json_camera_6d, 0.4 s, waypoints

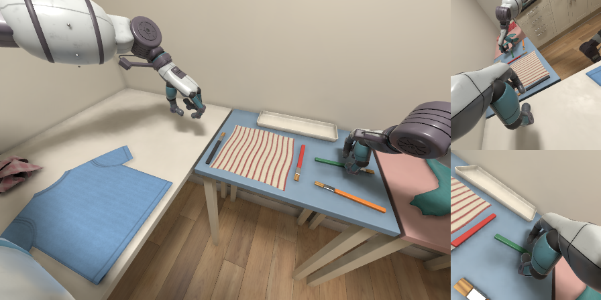R 400 42 558, -1 72 69, 33 -65 68, 16, tips 24 33 133, 25 84 135, 8 54 93. L -131 -119 598, 0 72 69, -95 -22 23, 16, tips 24 -33 133, 26 -84 135, 9 -54 93. Base. Camera 439, 0 -72 -69
{"right": {"position": [0.400, 0.042, 0.558], "rotation": [-0.943, -0.236, 0.235, 0.333, -0.652, 0.681], "gripper": 0.016, "thumb": [0.024, 0.033, 0.133], "index": [0.025, 0.084, 0.135], "middle": [0.008, 0.054, 0.093]}, "left": {"position": [-0.131, -0.119, 0.598], "rotation": [-0.318, 0.657, -0.684, -0.948, -0.223, 0.227], "gripper": 0.016, "thumb": [0.024, -0.033, 0.133], "index": [0.026, -0.084, 0.135], "middle": [0.009, -0.054, 0.093]}, "base": [0.000, 0.000, 0.000]}

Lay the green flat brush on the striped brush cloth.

{"right": {"position": [0.400, 0.064, 0.580], "rotation": [-0.943, -0.236, 0.234, 0.333, -0.652, 0.681], "gripper": 0.016, "thumb": [0.024, 0.032, 0.133], "index": [0.025, 0.084, 0.135], "middle": [0.009, 0.054, 0.093]}, "left": {"position": [-0.131, -0.119, 0.598], "rotation": [-0.318, 0.657, -0.684, -0.948, -0.223, 0.226], "gripper": 0.016, "thumb": [0.024, -0.032, 0.133], "index": [0.026, -0.084, 0.135], "middle": [0.008, -0.054, 0.093]}, "base": [0.000, 0.000, 0.000]}
